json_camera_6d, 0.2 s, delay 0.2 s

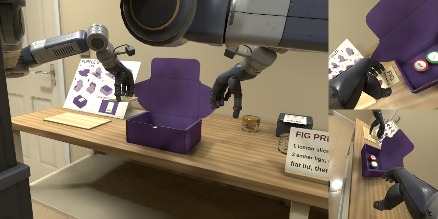R 172 -3 712, -6 95 31, -47 -30 83, 73, tips 15 3 125, 21 91 126, 4 91 125, -13 91 121, -27 92 108. L -148 -49 927, -1 97 25, -42 22 -88, 53, tips 15 -13 125, 21 -81 125, 4 -81 125, -13 -78 121, -28 -78 109. Base. Camera 329, 2 -97 -23
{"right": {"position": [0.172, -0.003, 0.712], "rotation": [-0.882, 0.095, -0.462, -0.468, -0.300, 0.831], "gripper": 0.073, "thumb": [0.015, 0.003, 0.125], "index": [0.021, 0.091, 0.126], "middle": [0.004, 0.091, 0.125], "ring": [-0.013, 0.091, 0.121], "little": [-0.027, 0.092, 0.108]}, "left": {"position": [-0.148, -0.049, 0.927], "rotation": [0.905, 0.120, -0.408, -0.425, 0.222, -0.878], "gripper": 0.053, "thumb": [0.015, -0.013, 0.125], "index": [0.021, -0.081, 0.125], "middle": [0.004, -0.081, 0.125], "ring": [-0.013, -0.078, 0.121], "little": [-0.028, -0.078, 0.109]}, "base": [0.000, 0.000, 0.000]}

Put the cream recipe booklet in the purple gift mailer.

{"right": {"position": [0.173, -0.003, 0.712], "rotation": [-0.882, 0.094, -0.462, -0.467, -0.300, 0.831], "gripper": 0.073, "thumb": [0.015, 0.003, 0.125], "index": [0.021, 0.091, 0.126], "middle": [0.004, 0.090, 0.125], "ring": [-0.013, 0.091, 0.121], "little": [-0.028, 0.092, 0.108]}, "left": {"position": [-0.062, -0.031, 0.900], "rotation": [0.894, 0.123, -0.432, -0.449, 0.217, -0.867], "gripper": 0.038, "thumb": [0.015, -0.024, 0.124], "index": [0.021, -0.074, 0.125], "middle": [0.004, -0.078, 0.125], "ring": [-0.013, -0.078, 0.121], "little": [-0.028, -0.078, 0.109]}, "base": [0.000, 0.000, 0.000]}
